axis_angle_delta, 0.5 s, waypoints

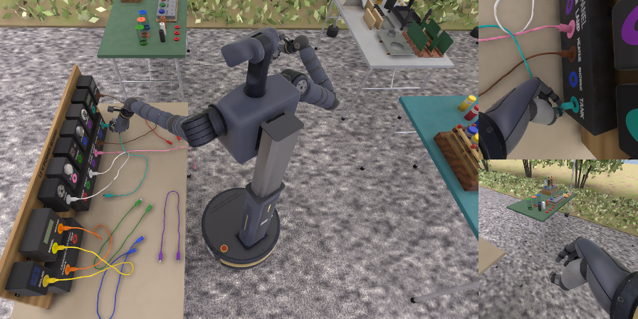R 406 -400 1116, 19 50 -85, 94 -34 0, 13, tips 15 27 124, 16 67 126, 6 43 74, -10 40 66, -22 39 60. L 688 428 848, 79 40 -47, 61 -35 71, 0, tips 12 -42 123, 16 -59 125, 6 -43 70, -10 -41 62, -22 -40 56. Base. Camera -515 529 2057, 43 -37 -82, -59 -80 6

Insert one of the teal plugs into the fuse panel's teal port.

right position: 0.1 0.3 0.1; rotation: -0.87 0.50 0.02 0.2; gripper: 1.3; thumb: 0.0 0.0 0.0; index: 0.0 0.0 -0.1; middle: 0.0 0.0 0.0; ring: 0.0 0.0 0.0; little: 0.0 0.0 0.0
left position: 0.9 1.7 1.2; rotation: 0.71 -0.70 0.06 1.7; thumb: 0.4 -0.1 0.0; index: 0.1 0.8 -0.2; middle: 0.0 0.0 0.0; ring: 0.0 0.0 0.0; little: 0.0 0.0 0.0
base: 0.0 0.0 0.1
